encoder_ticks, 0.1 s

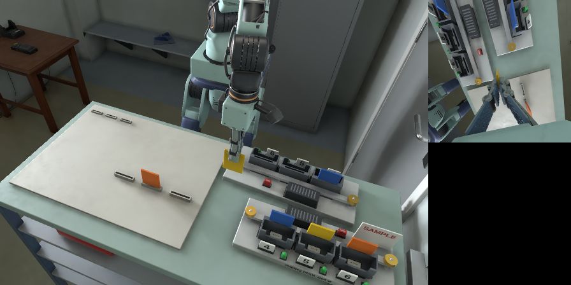R joints -34 31 -19 91 11 60 106, 524 185 1045, 0 0 -100, 100 -6 0, 4. Torso joints 405. Base. Camera 1070 284 1616, -69 -20 -70, -32 95 5
1657,2402,1832,3081,2172,2730,3255,4,405,0,0,2048

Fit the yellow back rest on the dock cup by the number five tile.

1594,2390,1838,3099,2166,2723,3328,0,405,0,0,2048
